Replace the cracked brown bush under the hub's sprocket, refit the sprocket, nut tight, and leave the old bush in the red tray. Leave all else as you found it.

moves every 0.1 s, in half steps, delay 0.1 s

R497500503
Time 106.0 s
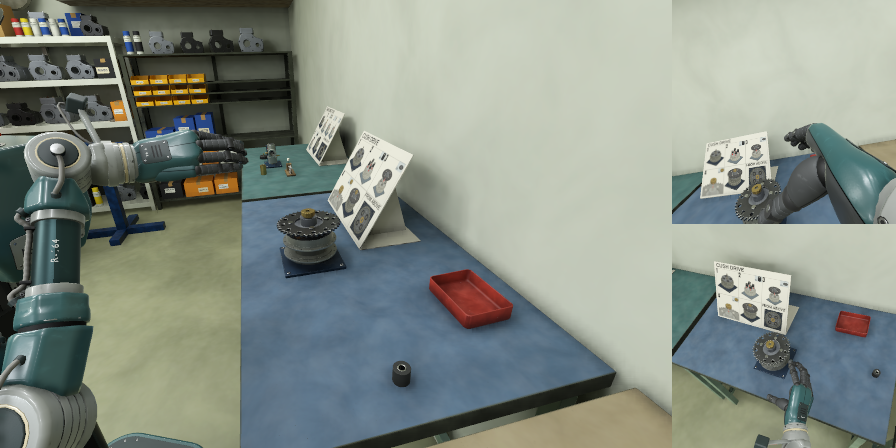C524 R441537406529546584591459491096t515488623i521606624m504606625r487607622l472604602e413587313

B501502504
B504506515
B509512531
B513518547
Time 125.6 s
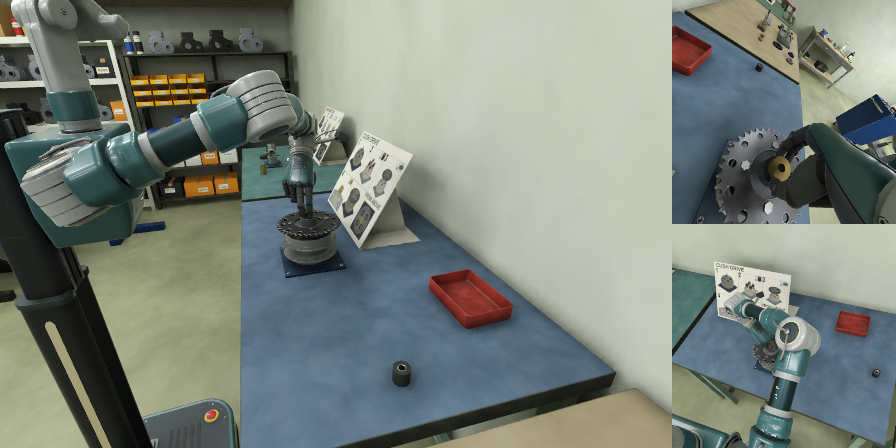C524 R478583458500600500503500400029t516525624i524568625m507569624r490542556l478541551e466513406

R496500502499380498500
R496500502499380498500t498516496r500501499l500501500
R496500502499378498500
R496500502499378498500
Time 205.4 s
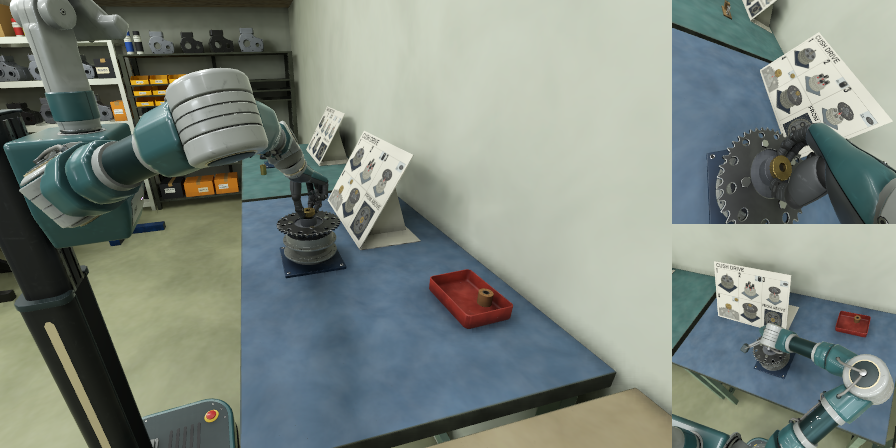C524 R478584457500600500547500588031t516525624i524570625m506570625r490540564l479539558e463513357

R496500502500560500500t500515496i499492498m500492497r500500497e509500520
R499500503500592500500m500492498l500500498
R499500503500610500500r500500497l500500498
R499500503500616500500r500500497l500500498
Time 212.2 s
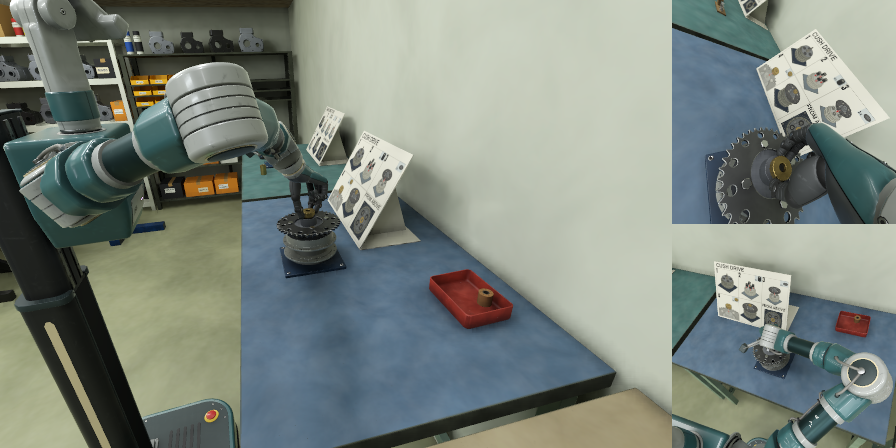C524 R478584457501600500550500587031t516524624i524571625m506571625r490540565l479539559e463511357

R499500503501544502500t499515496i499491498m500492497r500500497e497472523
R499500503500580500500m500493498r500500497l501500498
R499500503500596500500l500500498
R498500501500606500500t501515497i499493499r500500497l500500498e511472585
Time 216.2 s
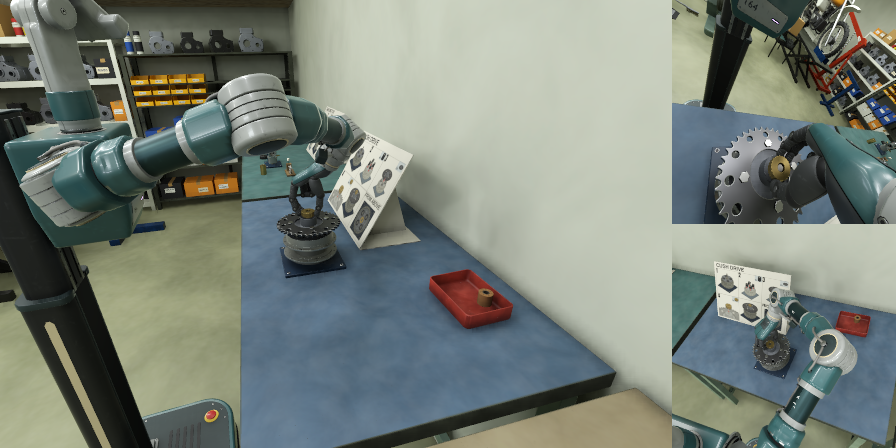C524 R479585458500600500408500540029t514525624i524569625m506569624r490540565l479539559e469515382

R494498502500542500500t505526491r500500497l501500497e491482469
R494498502500548500500t507527491i498485496m500487496r500500497
R494496502502554499500t509527491r500500497l500500498
R496496502502556499500t511527491r500500497l500500498
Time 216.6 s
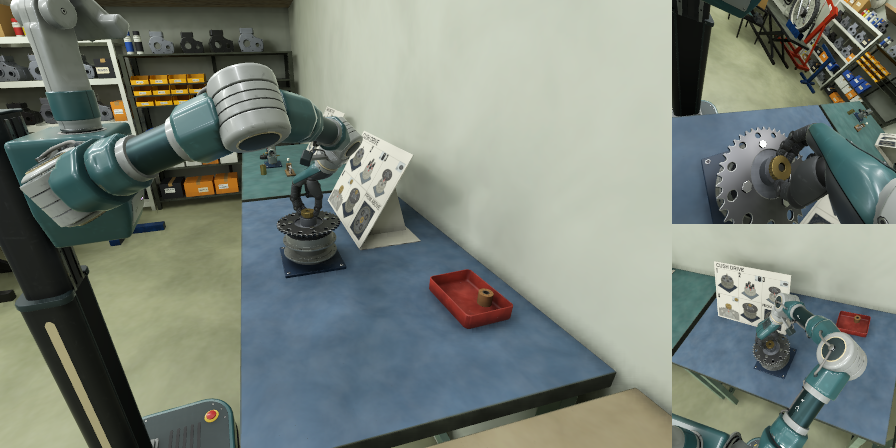C524 R478585458500600500427500569026t507526623i525567624m507567624r490540561l479539555e467511374

R496500502500496500500t514528491i497488497m499488496l500500498
Rr500501497l500501498
Rt514528490i497487496l500501498
hold
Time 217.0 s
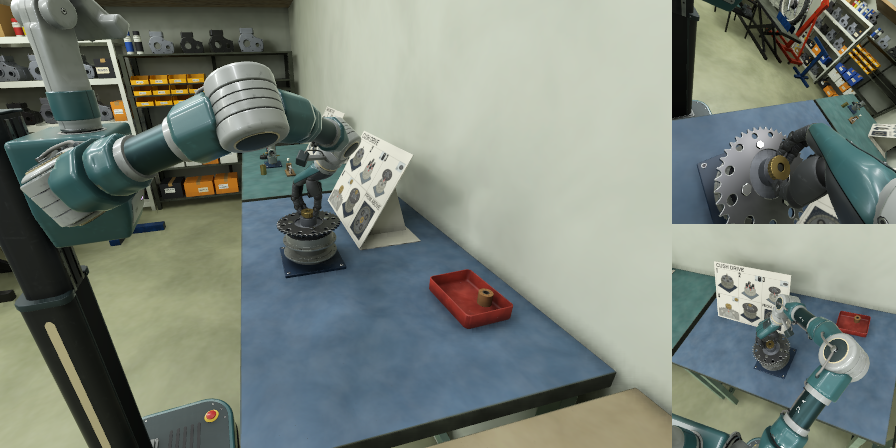C524 R479585458499600500426500567026t512526624i525568625m506566624r490540559l479540553e467512374

Ri497486496m500490497r499501498l500501498
hold
R496500500498510501500
R496500500498524501500t512529490m500490496r500502499l500501500
R494500501500534500500
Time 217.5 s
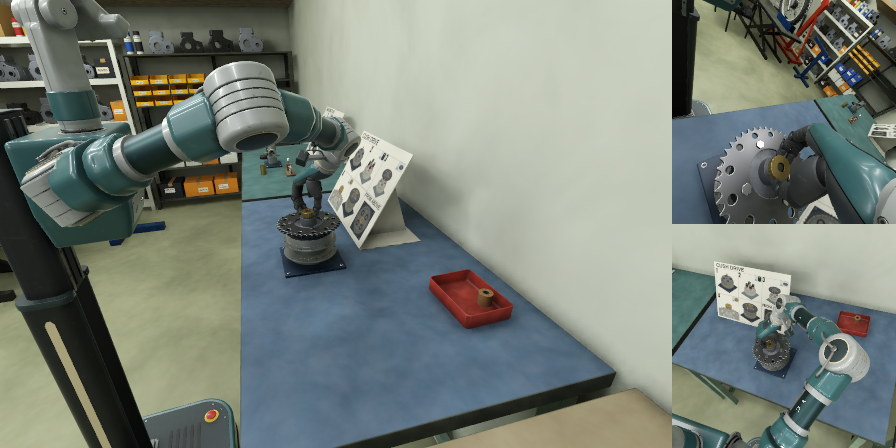C524 R479585458499600500427500569026t512526624i524568625m506566625r490541556l478541551e467511374

R494500501500536500500
R496500502500496500500
Rt516529490
hold
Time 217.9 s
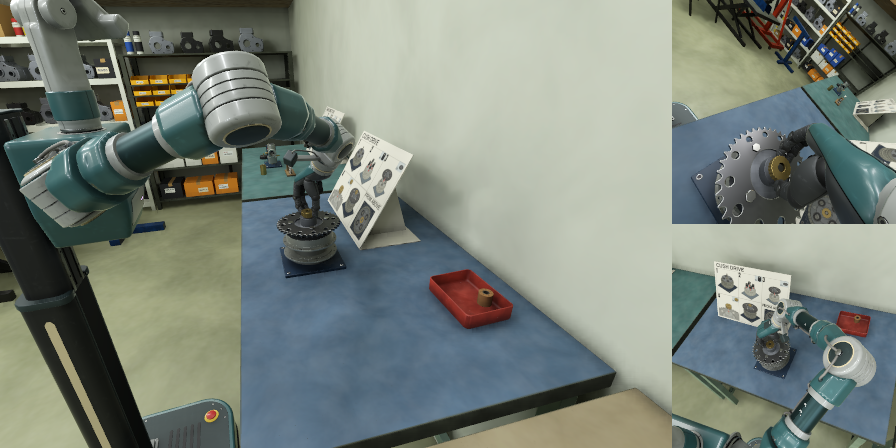C524 R479585458500600500439500579026t510526624i524568625m507567625r490543556l478542551e466509371

R496498500
hold
Rt511524492i497488496m499492497
Rt504509498i499495499m500497499
Rt500499500i500501500m500501500
Rt500499500
R496498502t501498500i500502500m500502500
Rt501498500i500502500m500502500
Rt502495500i500505500m500505500r500500501l500500501
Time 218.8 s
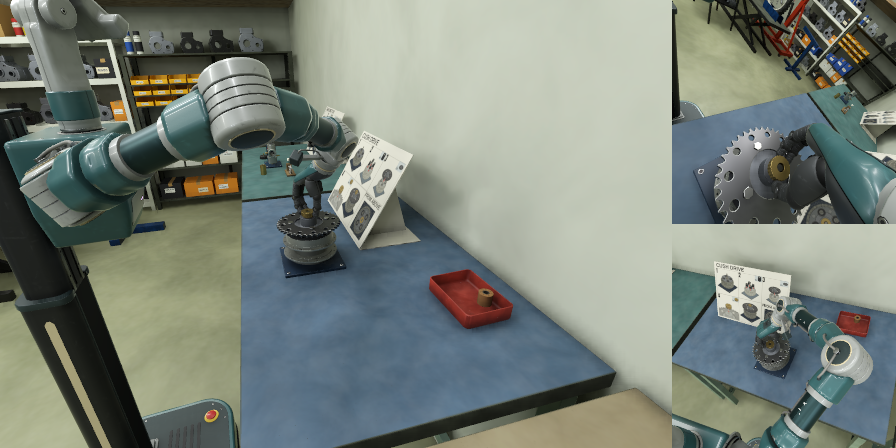C524 R479584458499600500434500575032t512523624i525571625m506569625r490543556l478542551e466510372

Rt503489500i500510500m500511500r500498504l501498503
R498496501t503486500i499515500m500515500r500499503l501497504
R498480501t502484500i499517500m500518500r500498506l500499504
R498462501t501500500i499501500m500501500r500499505l500499502
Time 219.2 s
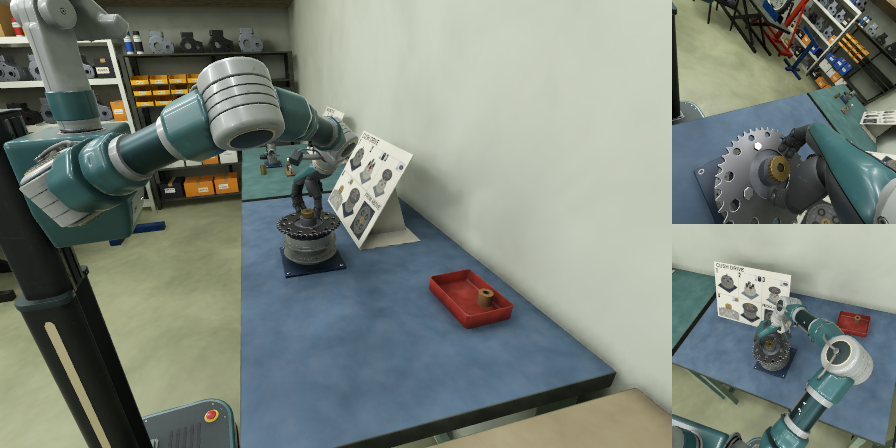C524 R479584458499600500434500575056t514511624i524583625m506581625r490541559l479540554e466510372

R496448500501496497500t500499500i500501500m500501500r500500504l500500502
R493446499503490497500t500496500i500503500m500504500r500500502
R489452496505474491500t500488500i500513500m500513500r500500502l501500502
R486462493507460486500t500484500i500513500m500517500
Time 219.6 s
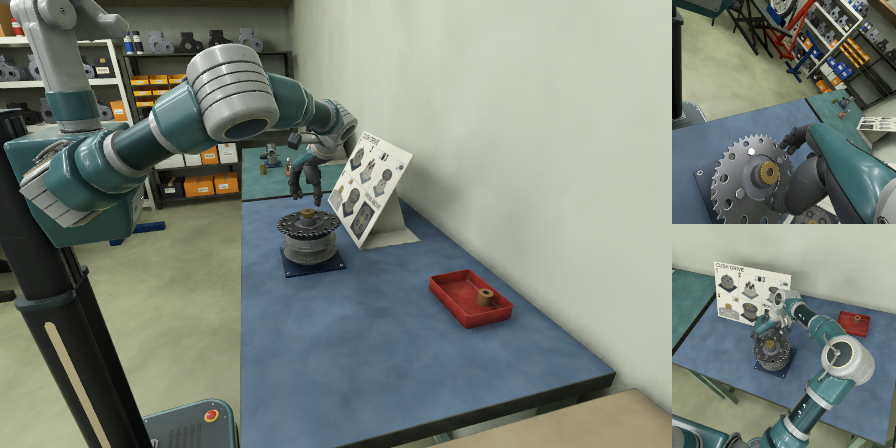C524 R478574458501600501431500572067t515506624i524589626m506587625r490541564l478540557e464507370

R483468490510448478500t500484498i500512499m500516500r500500502l500500502
R480470489511442476500m500511500l500500502
R479470487508438473500t500494499i500506499
R479470487504438470500e491478504
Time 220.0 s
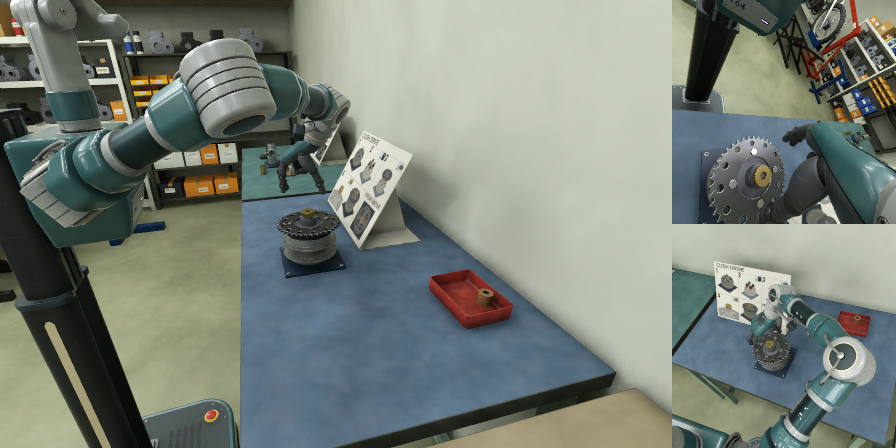C524 R476568456513598511410507543096t515489623i524603625m506605625r490541566l478539559e464505369

R478470490502438469500e486474504
R477470488501438467500e486474502
R479472487498440466500e485474500
R479470487497442464500
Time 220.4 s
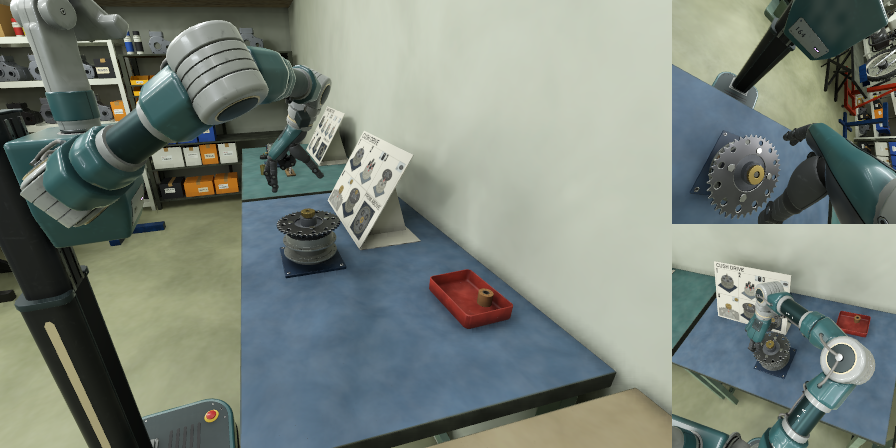C524 R473562453528593523404528502096t515487623i524606624m506606625r490541566l478539560e461501369

R480472489494444461500
R480472489493446459500
R481474491492450462500
R483476490492456466500
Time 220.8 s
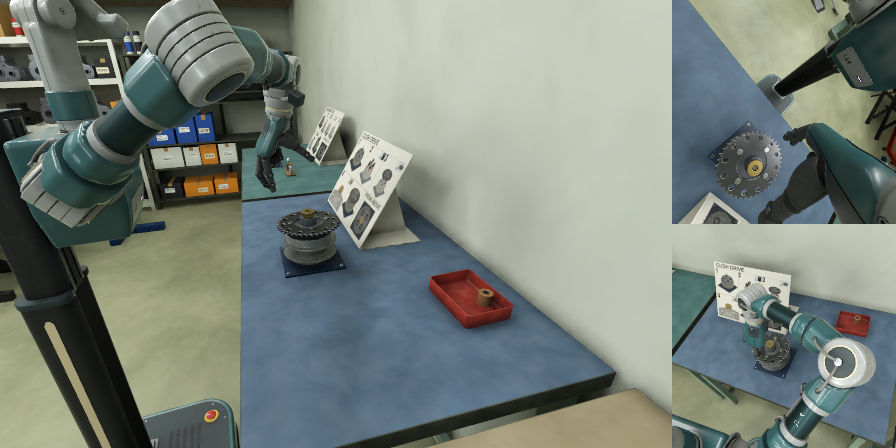C524 R470556451541585533421551466096t515487623i524606624m506606625r490541566l478539560e457494368

R486482493491468474500
R489488496493478479500
R493492499495488489500
hold
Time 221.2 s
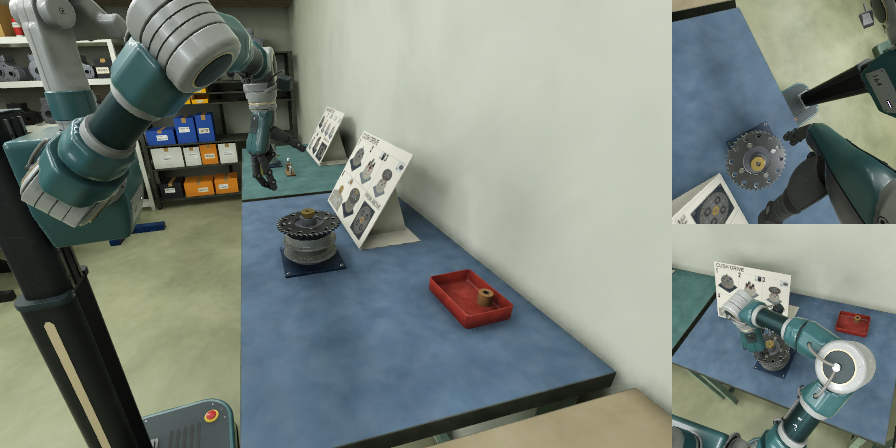C524 R468552450548579539441562448096t515487623i524606624m506606625r490541566l478539560e454490368

R496500502499500498500
hold
R496500502
hold
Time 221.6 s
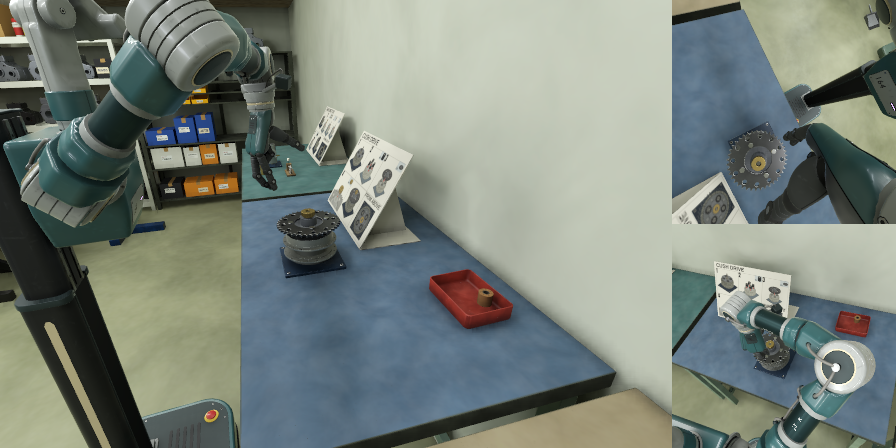C524 R468552450548578539442562448096t515487623i524606624m506606625r490541566l478539560e453489368

hold
hold
hold
hold
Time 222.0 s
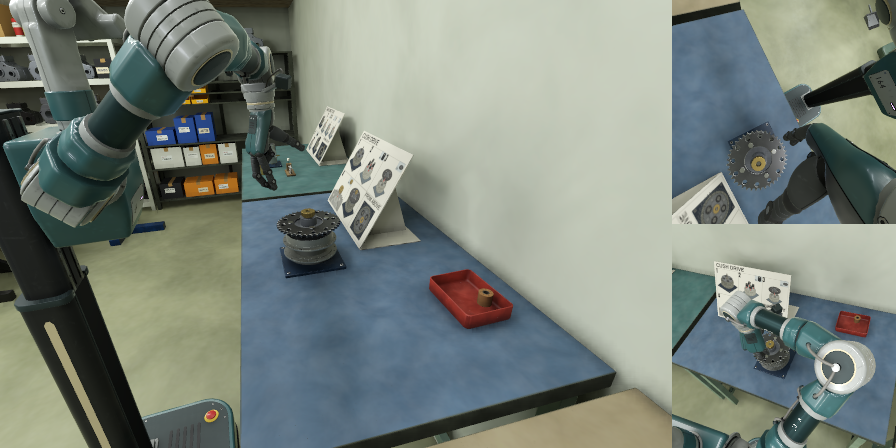C524 R468552450548579539441562448096t515487623i524606624m506606625r490541566l478539560e453489368

hold
hold
hold
hold
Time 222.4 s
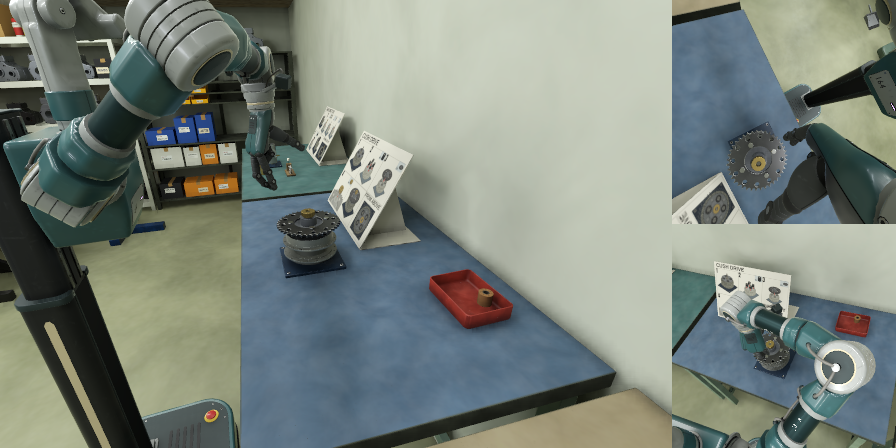C524 R468552450548579539441562448096t515487623i524606624m506606625r490541566l478539560e453489368

done
